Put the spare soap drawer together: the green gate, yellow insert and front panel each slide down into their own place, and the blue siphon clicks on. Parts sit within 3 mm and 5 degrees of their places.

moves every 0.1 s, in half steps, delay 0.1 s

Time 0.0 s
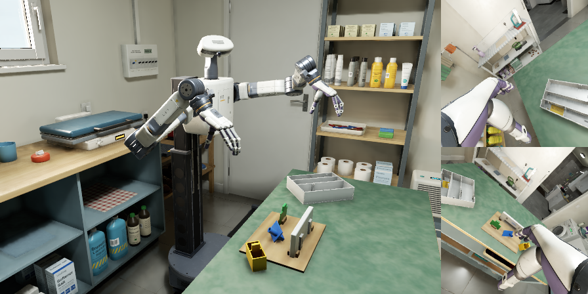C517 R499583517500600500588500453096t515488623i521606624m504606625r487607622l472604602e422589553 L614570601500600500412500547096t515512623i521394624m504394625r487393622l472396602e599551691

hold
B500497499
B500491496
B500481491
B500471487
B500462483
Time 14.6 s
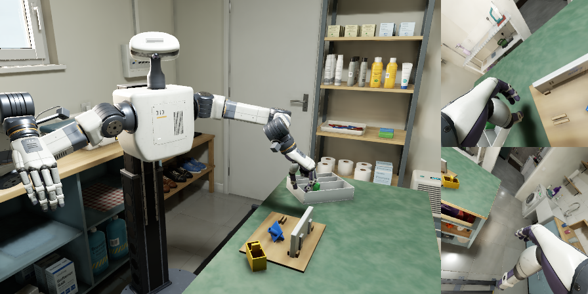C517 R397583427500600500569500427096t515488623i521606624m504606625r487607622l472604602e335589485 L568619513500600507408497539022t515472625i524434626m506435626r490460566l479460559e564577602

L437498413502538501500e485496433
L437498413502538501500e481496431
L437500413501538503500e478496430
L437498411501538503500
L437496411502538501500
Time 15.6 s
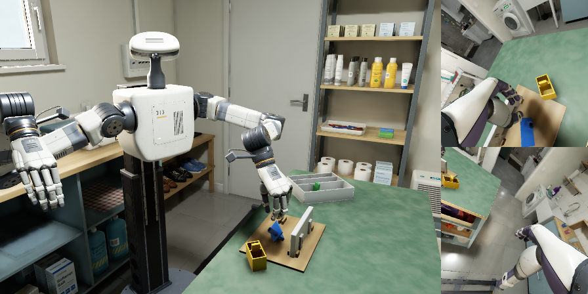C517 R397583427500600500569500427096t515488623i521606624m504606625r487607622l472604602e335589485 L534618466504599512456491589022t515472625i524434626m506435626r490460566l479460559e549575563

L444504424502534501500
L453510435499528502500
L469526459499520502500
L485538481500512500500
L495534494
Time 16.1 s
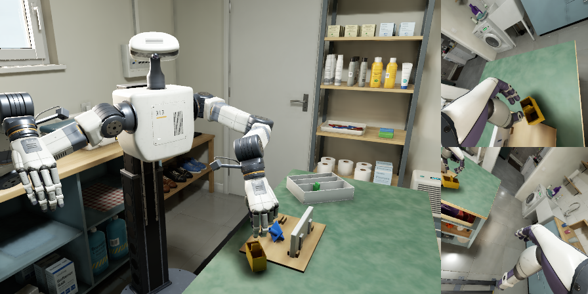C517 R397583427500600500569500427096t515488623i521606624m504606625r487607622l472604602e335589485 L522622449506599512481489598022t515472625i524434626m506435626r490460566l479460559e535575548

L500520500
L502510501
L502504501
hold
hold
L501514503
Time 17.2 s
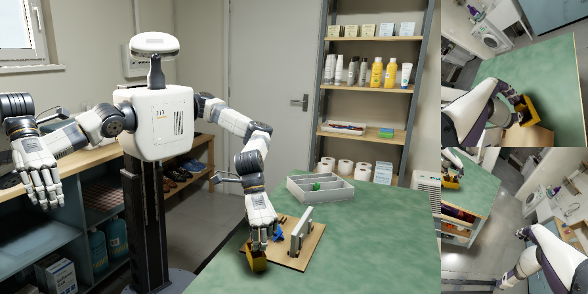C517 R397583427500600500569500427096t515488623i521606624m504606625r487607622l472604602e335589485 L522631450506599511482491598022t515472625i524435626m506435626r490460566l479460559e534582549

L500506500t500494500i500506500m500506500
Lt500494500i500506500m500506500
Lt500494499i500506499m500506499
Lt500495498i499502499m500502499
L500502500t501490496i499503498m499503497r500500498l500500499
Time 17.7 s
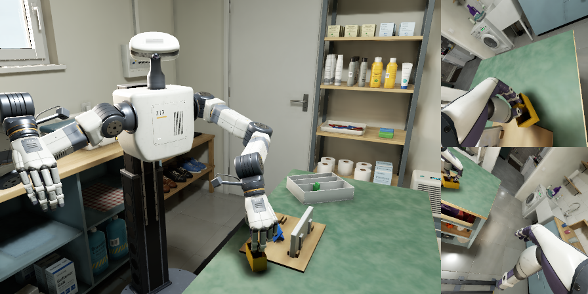C517 R397583427500600500569500427096t515488623i521606624m504606625r487607622l472604602e335589485 L522634450506599511482491598005t515464626i524444626m507444626r490460566l479460559e534583549

Lt501487495i499505498m499505497r500500497l500500497
L500496500
L500474500i499506498r500500497l501499498e505478497
L500448500t501489497r500500497l501499498
L500426500
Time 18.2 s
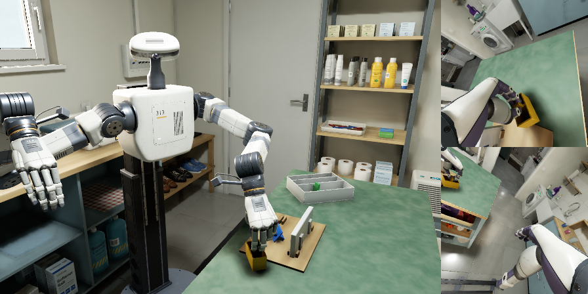C517 R397583427500600500569500427096t515488623i521606624m504606625r487607622l472604602e335589485 L522633450506599511482490598004t515462624i524444626m506444626r490460563l478460557e535581549

L503420505500498500500r500500497l500500498
L514424521500492500500
L530442545501484498500t501489496r500499497l500500498
L548466569501476498500
L559486585501472498500r500499498l500499498e561494567
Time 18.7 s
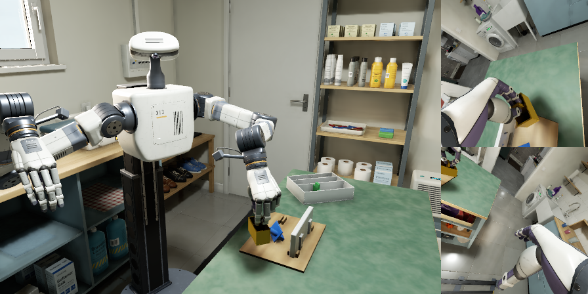C517 R397583427500600500569500427096t515488623i521606624m504606625r487607622l472604602e335589485 L525613454506599511476491597004t515462625i524444626m506444626r490460559l479459553e540572552

L563500593503470499500e559496573
L561502592503468497500
L561502592503468497500r500499499
L561500592501468496500
L561500592501468496500
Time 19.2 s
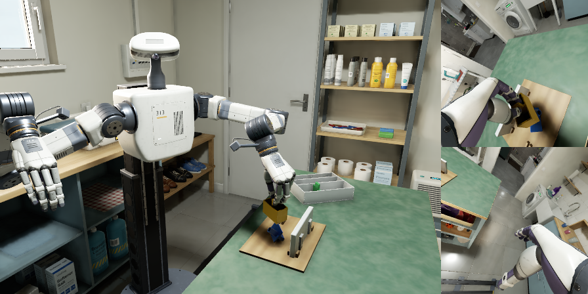C517 R397583427500600500569500427096t515488623i521606624m504606625r487607622l472604602e335590485 L540611476505599513452491587004t515462625i524444626m506444626r490459557l478459552e555572572

L562500590501470496500e531496575
L562500590503470499500e527494575
L562500590503470499500e522498576
L561500592503468497500e519496575
L561502592503468497500e516496578
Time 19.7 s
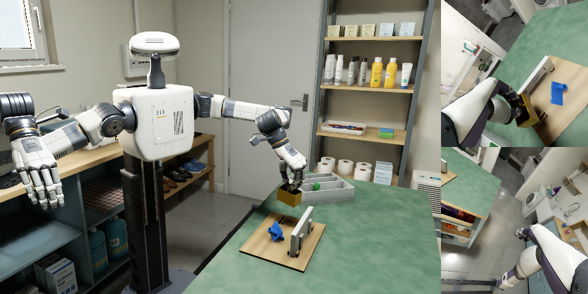C517 R397583427500600500569500427096t515488623i521606624m504606625r487607622l472604602e335589486 L556611501504599514429493570004t515462625i524444626m506444626r490458556l478458551e563572593

L564500591501468496500e510496574
L564500591501470496500e507494578
L561500592501470496500
L561500592503468497500
L560500590503468497500
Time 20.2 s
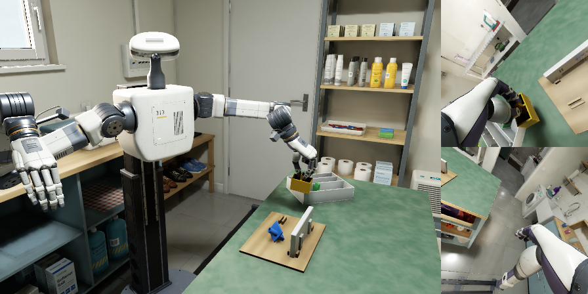C517 R397583427500600500569500427096t515488623i521606624m504606625r487607622l472604602e335590485 L573612526503599516412495547004t515462624i524444626m506444626r490458556l478458551e565571614

L560498590501470496500
L562498590501470498500
L562500590501470498500
L562500590501468496500e487486563
L562500590501470496500
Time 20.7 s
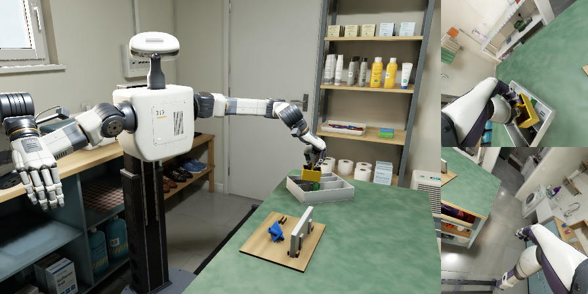C517 R397583427500600500569500427096t515488623i521606624m504606625r487607622l472604602e335589485 L591611553500599517401497516004t515462624i524444626m506444626r490458556l478458551e563570632

L560498590501470496500
L557500587501470496500
L552504575501474496500
L544510562501480498500
L529522542501486498500
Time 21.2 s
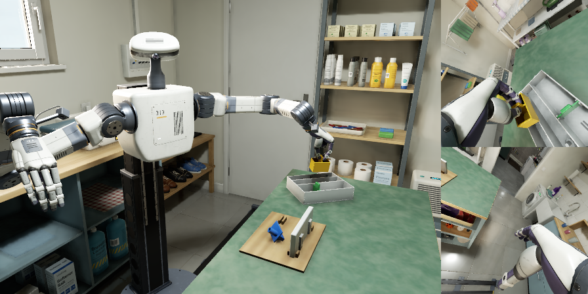C517 R397583427500600500569500427096t515488623i521606624m504606625r487607622l472604602e335589485 L607612576498598517401500489004t515462624i524444626m506444626r490458556l478458551e559568645

L516530524503492499500
L505528510503496499500
L501518503
L500508500
hold
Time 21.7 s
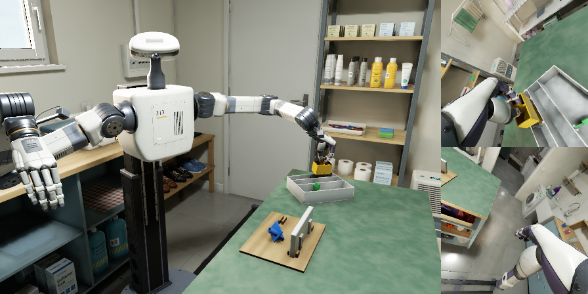C517 R397583427500600500569500427096t515488623i521606624m504606625r487607622l472604602e335589485 L611618583498598518402501482004t515462624i524444626m506444626r490458556l478458551e558569648

hold
hold
L499504497501500496500
L497508497502500492500
L496510499
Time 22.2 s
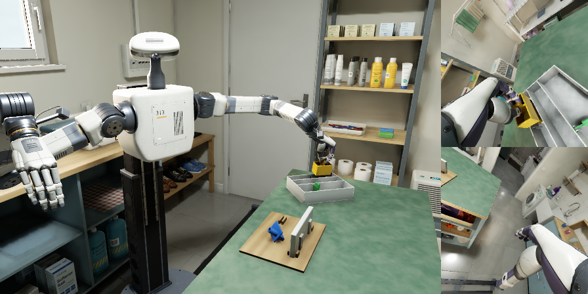C517 R397583427500600500569500427096t515488623i521606624m504606625r487607622l472604602e335589485 L611619582500598519402503482004t515462624i524444626m506444626r490458556l478458551e558569648

L498510499
L501510498502498501500
L504510495500498500500
L503508499498500499500
L499508504492500498500
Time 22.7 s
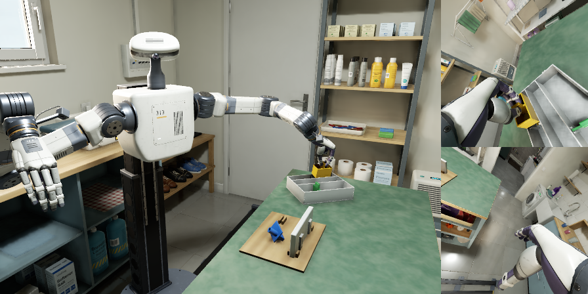C517 R397583427500600500569500427096t515488623i521606624m504606625r487607622l472604602e335589485 L611621582501598520402505481004t515462624i524444626m506444626r490458556l478458551e558570647

L496510513482500497500
L496510520476500497500i498507498r499499499l500500499
L498506514482500497500
hold
L500500500498500499500
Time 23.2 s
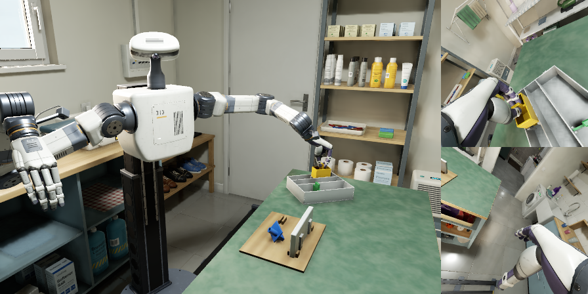C517 R397583427500600500569500427096t515488623i521606624m504606625r487607622l472604602e335589485 L610624584504600506402505480004t515463625i524444626m506444626r490457556l478458551e554569654

hold
hold
hold
L499508502496500499500
L499518502492500500500
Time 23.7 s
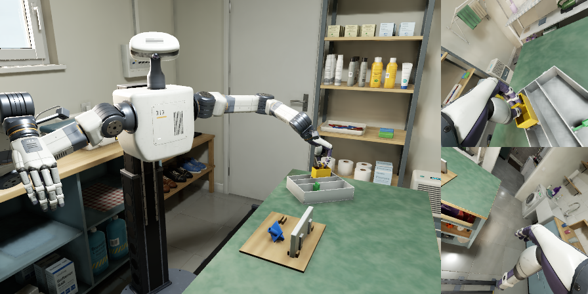C517 R397583427500600500569500427096t515488623i521606624m504606625r487607622l472604602e335589485 L610624584504600505402505480004t515463625i524444626m506444625r489457556l478458551e554569655

L501528503
L501532503
L500532500
L500528500
L500520500
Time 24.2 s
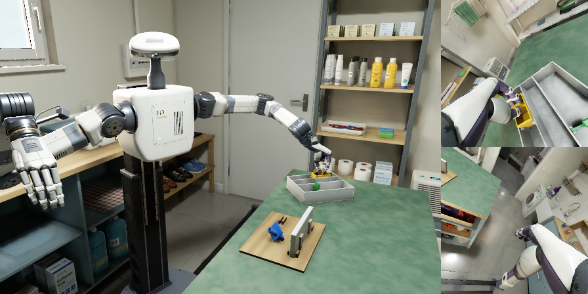C517 R397583427500600500569500427096t515488623i521606624m504606625r487607622l472604602e335589485 L611631585504600502402504480004t515463625i524444626m506444625r489457556l478458551e554570656

L500512500
hold
hold
hold
Lt501495499i499503499m500503499
Lt501500500i500501500m500501500
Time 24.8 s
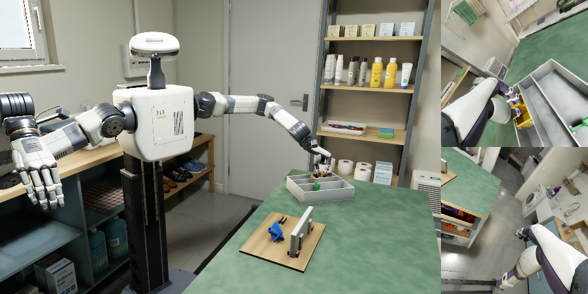C517 R397583427500600500569500427096t515488623i521606624m504606625r487607622l472604602e335589485 L611634585504600502402504480004t515463625i524444626m506444625r489457556l478458551e554571656

Lt500502500i500498500m500498500
Lt500504500i500496500m500495500
Lt500504499i500494499m500494499r500501502l500501501
Lm500497500r501503503l501502505
Lt500501500i500498500m500499500r500502506l501501504
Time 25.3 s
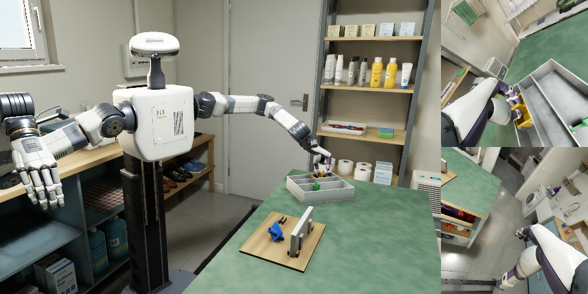C517 R397583427500600500569500427096t515488623i521606624m504606625r487607622l472604602e335589485 L611634585504600502402504480010t515466625i524441626m506441626r489457556l478458551e554570656

Lr500501504l501502504
L498488499t500503500i500498500m500497500l501501504
L498468499r500500502l500500504
L498446499t500502500r500500502
L498432499r500500502l500500502
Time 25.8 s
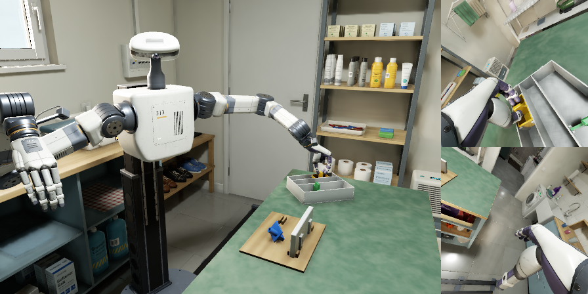C517 R397583427500600500569500427096t515488623i521606624m504606625r487607622l472604602e335589485 L610632585504600502402504480017t515469624i524437625m506437625r490460562l479461557e553570656

L498430499r500500502
L498440499r500500502
L500456500r500500502
L500472500
L500486500
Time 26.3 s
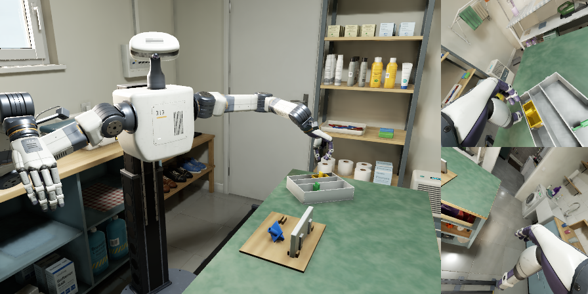C517 R397583427500600500569500427096t515488623i521606624m504606625r487607622l472604602e335589485 L610614584504600502402504480020t515471625i524436625m506435625r490460565l478461560e553567657

L500494500
hold
hold
B499501499
B498507493
B495518482
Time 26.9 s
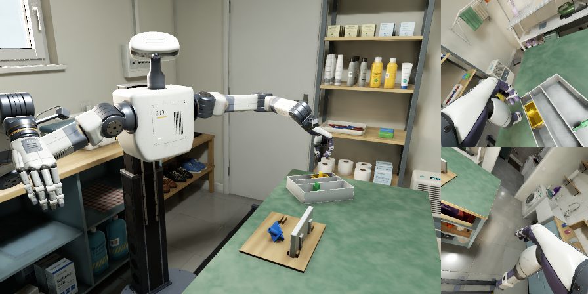C517 R397583427500600500569500427096t515488623i521606624m504606625r487607622l472604602e335589486 L610613584504600502402504480020t515471625i524436625m506435625r490460566l478461560e553567657

B490530468
B485542457
B481550448
B477555442
B474557439
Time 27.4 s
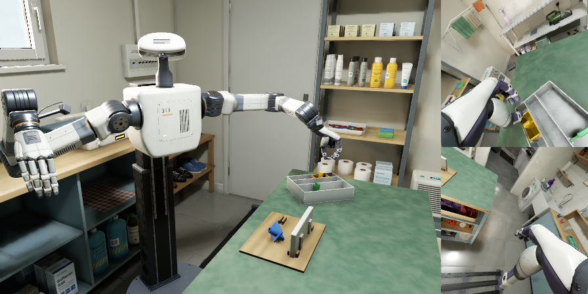C517 R386583449500600500559500419096t515488623i521606624m504606625r487607622l472604602e332589514 L617613578504600501400504493020t515471625i524436625m506435625r490460566l478461560e570567657

B472554440
B471549444
B472542450
B476533460
B483523471
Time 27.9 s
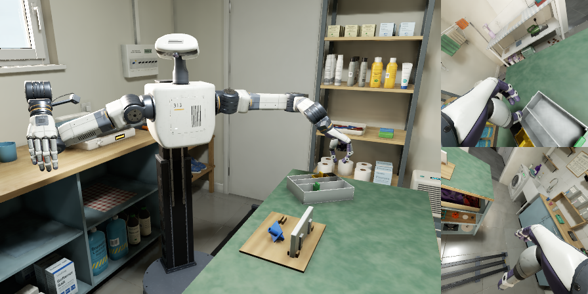C517 R371583488500600500542500409096t515488623i521606624m504606625r487607622l472604602e331590566 L623613568504600500401504513020t515471625i524436625m506435625r490460566l478461560e594567655

B491512485
hold
hold
hold
hold
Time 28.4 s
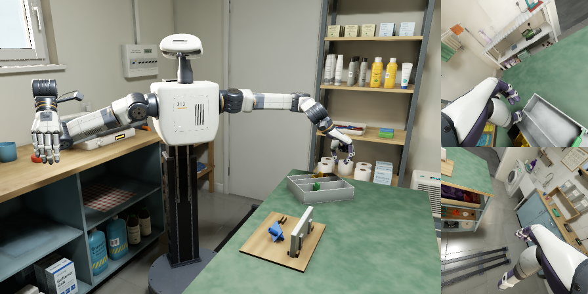C517 R366583502500600500535500406096t515488623i521606624m504606625r487607622l472604602e331590580 L623613565504600500402504520020t515471625i524436625m506435625r490460566l478461560e599567654

L503500503
hold
hold
hold
hold
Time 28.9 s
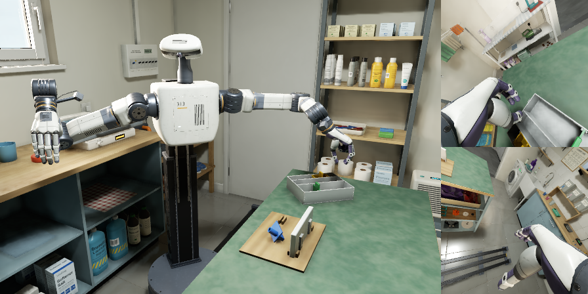C517 R366583503500600500535500406096t515488623i521606624m504606625r487607622l472604602e331589580 L623613565504600500402504520020t515471625i524436625m506435625r490460566l478461560e599567654

hold
L487500481500502500500t500505500i500495500m500495500
L471502458500504500500
L456502434500506500500
L447502421501508503500
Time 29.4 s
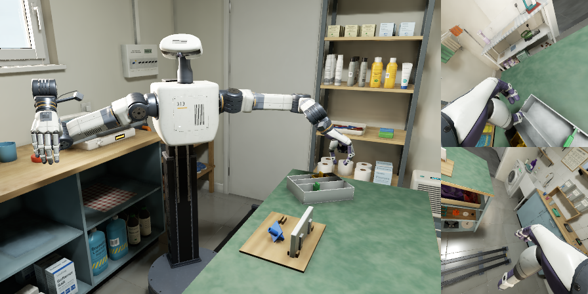C517 R366583503500600500535500406096t515488623i521606624m504606625r487607622l472604602e331589580 L620613561504600500402504521027t515474625i524432625m506432625r490460566l478461560e599568650

L439502414501510503500
L439502412500510500500
L439502412500510500500e488512410
L439502412499510502500e483510413
L438502410499510502500e477508411
